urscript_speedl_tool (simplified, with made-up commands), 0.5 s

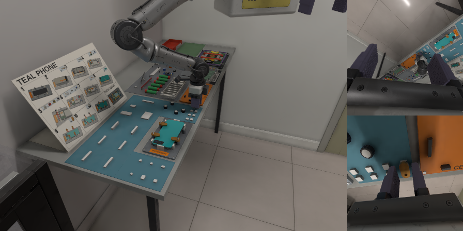R 104 582 959, 0 100 0, 35 0 94, 26. L 383 122 674, 0 100 0, -97 0 -24, 94. Base. Camera 1413, 0 56 83, 100 0 0

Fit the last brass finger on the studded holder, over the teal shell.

right: speedl(in_tool([0.000, 0.000, 0.014, 0.00, 0.00, 0.00]), a=5)
right: rq_move(184)
left: speedl(in_tool([0.000, 0.000, 0.000, 0.00, 0.00, 0.00]), a=5)
left: rq_move(0)
set_base([0.000, 0.000, 0.000])
